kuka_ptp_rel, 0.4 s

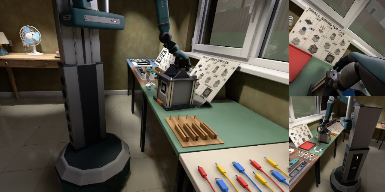R joints -51 62 104 -27 8, 403 452 903, -2 11 -99, 72 69 6, 35, tips 15 23 124, 24 71 126, 6 74 126. Torso joints 829. Base. Camera 959 -397 1095, -67 64 -36, 67 74 5

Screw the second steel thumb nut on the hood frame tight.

PTP_REL {A1 -2.24, A2 -0.14, A3 -0.50, A4 0.45, A5 -33.43}
GRIP(24.8)
SET_thumb({thumb_x 0.4, thumb_y 4.3, thumb_z -0.1})
SET_index({index_x 0.0, index_y -6.3, index_z 0.0})
SET_middle({middle_x 0.1, middle_y -8.2, middle_z -1.2})
